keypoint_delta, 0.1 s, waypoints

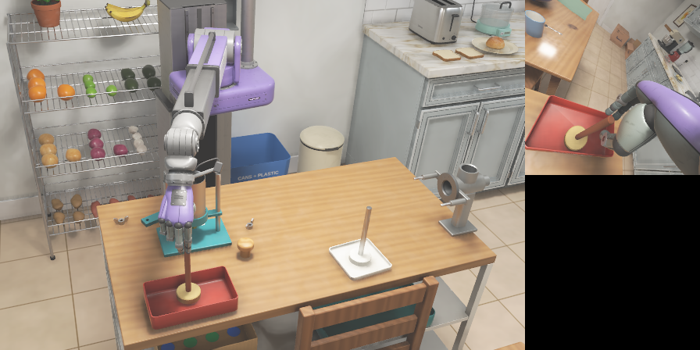R -139 864 1010, 0 100 0, 1 0 -100, 26, tips 14 27 122, 23 68 123, 6 68 123, -8 31 78, -18 32 70. Base. Camera 1039, 3 55 83, 100 -5 0

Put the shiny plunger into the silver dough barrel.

R551450519500499503501499494t500500500i500500499m500500500r500500499l501499500 B501500500
